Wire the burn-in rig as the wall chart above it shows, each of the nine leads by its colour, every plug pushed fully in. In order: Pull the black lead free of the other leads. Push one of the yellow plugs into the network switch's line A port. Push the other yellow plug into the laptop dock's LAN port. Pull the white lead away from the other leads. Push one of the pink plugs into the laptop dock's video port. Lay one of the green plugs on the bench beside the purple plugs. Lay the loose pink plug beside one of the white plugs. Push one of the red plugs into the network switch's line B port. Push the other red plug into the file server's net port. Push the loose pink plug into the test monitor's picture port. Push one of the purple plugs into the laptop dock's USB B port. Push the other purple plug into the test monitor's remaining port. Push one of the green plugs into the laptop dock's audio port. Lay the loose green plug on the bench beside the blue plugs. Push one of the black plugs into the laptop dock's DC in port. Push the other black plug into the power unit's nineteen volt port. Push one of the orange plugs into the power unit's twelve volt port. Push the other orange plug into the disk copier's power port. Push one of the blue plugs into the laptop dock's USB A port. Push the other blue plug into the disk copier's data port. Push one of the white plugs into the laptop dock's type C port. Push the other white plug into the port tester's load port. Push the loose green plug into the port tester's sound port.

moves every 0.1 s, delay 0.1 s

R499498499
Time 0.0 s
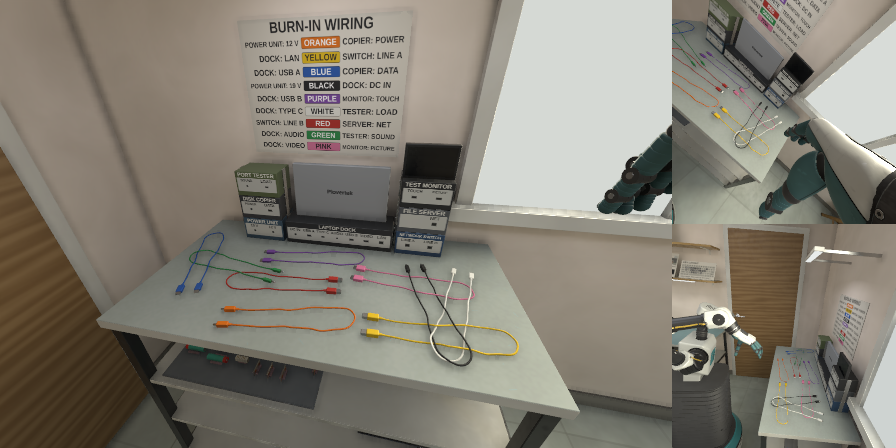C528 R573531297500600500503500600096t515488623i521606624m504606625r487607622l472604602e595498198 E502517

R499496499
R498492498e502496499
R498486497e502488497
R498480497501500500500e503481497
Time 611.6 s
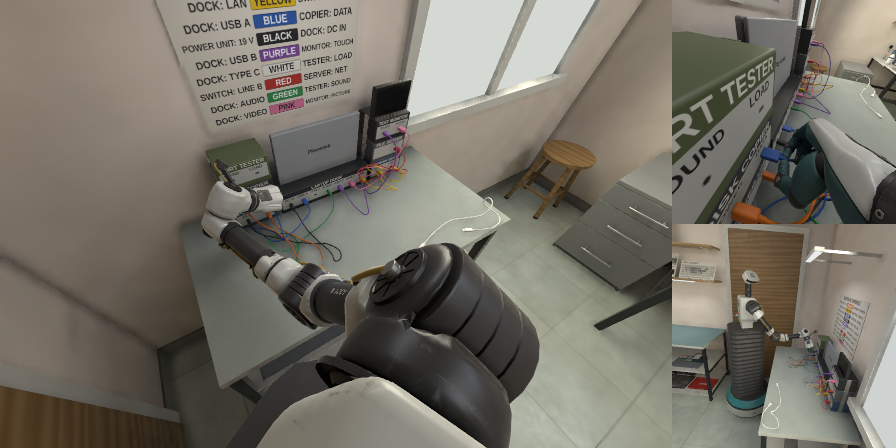C549 R449649398478587544587496550000t518539605i519552607m507543567r490540560l479540554e490620305 E444548

R496496506r500501498l500501498
R495495507i504481487m500501498
Rr500501499l500501499
hold
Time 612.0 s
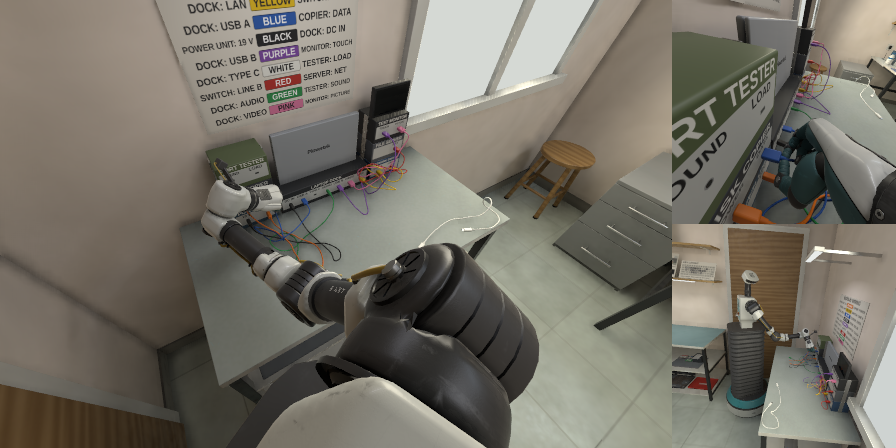C549 R448649400479587544587496550000t518539604i519552607m507544564r490541557l479541552e489619307 E444548

Rm500501499r499501499
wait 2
R496497505
R496498504
hold
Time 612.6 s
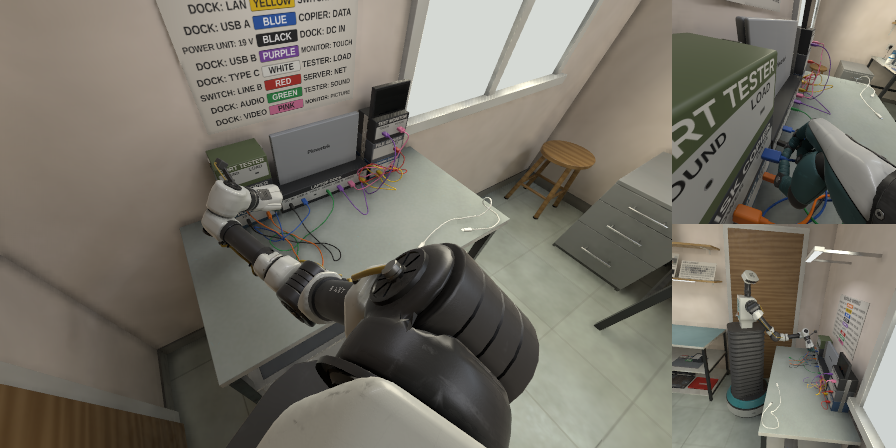C549 R448649400478587544587496550000t518539604i519552607m507545562r490542556l478542551e489619307 E444548

hold
hold
R498497501t502518489i504482487r500501500
R500497498t501512493i502489492m499499503r500499502l500500501
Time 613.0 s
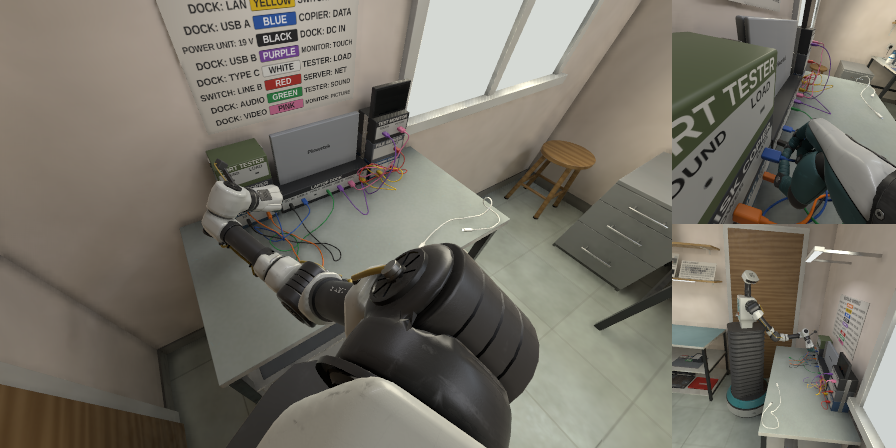C549 R448649400478587544587496550000t518539604i519552607m507545562r490542556l478542551e489619307 E444548

R500498497t500501499i500502498m499499506r500498506l501498505
Rt499493502i498510501m500498509r501497506l501497507
R500497497t499492502i498511501m500500506r500499507l500499503
R501495497t500492502i498510501m500501504l500500502
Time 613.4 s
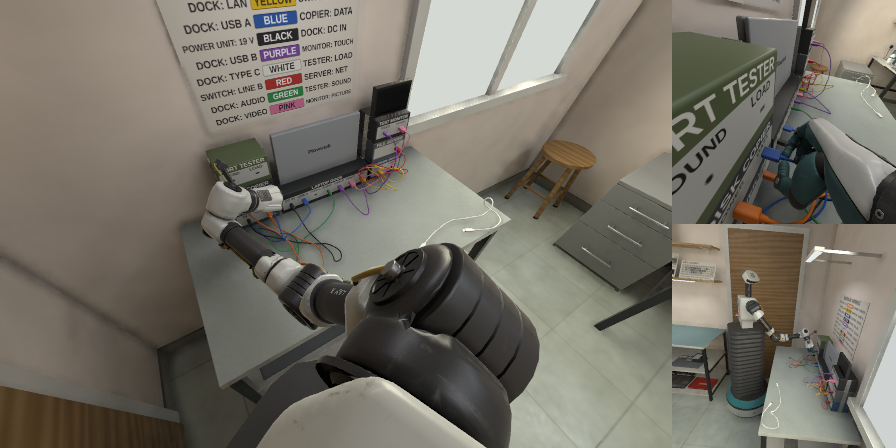C549 R449649398478587544587496550000t517535605i518558607m506543570r490540562l479539557e491620305 E444548

R502492497t500497501i499503501m500500503r500500502l500500502
R502488496m500500502r500500501
R502483494t500501500i500498500m500500502r500500501
R504480491t500498499i500501499m500500501
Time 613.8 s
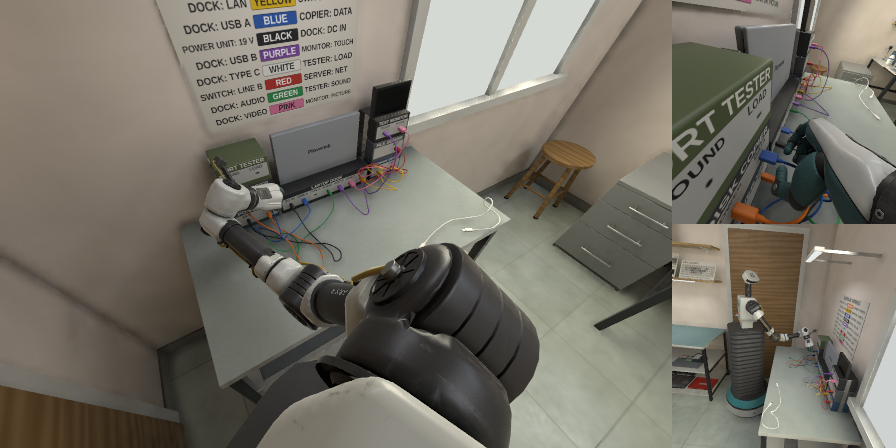C549 R449646397478587544587496550008t517530607i518564608m506544573r490540566l478539559e491620305 E444548

R511482485500496500500l501500501
R519489480500491501500
R531499478500484501500
R539507479499479501500
